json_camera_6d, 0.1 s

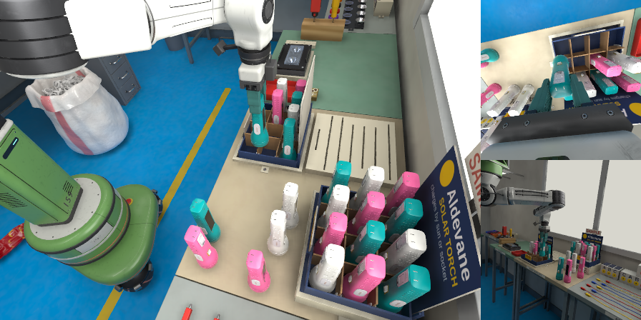R 44 -145 657, 11 62 77, 30 -76 57, 38. Base. Camera 630, -11 -62 -78
{"arm": {"position": [0.044, -0.145, 0.657], "rotation": [-0.946, -0.175, 0.271, 0.305, -0.762, 0.572], "gripper": 0.038}, "base": [0.000, 0.000, 0.000]}

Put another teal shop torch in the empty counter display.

{"arm": {"position": [0.073, -0.175, 0.683], "rotation": [-0.946, -0.174, 0.274, 0.305, -0.763, 0.569], "gripper": 0.001}, "base": [0.000, 0.000, 0.000]}
